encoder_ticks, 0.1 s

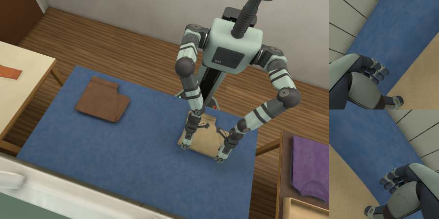R joints 110 0 34 89 33 11 -1, 557 -57 67, -10 1 -100, 100 0 -10, 44, tips 13 11 104, 17 68 105, 3 68 105, -10 68 102. L joints 110 14 32 92 26 11 -19, 566 134 65, -11 1 -99, -99 11 11, 43, tips 13 -12 104, 18 -68 105, 3 -68 105, -11 -68 103. Torso joints 770. Base. Camera 913 -173 1175, -42 -6 -91, -30 95 7
3300,2051,2437,3064,2428,2174,2042,44,13,11,104,17,68,105,3,68,105,-10,68,102,3304,2210,2407,3096,2340,2175,1828,43,13,-12,104,18,-68,105,3,-68,105,-11,-68,103,770,0,0,2048

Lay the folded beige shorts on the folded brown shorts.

3281,2047,2431,3051,2421,2182,2039,44,13,11,104,17,68,105,4,68,105,-10,68,102,3284,2204,2403,3081,2332,2182,1825,44,13,-11,104,18,-68,105,3,-68,105,-11,-68,102,770,0,0,2048
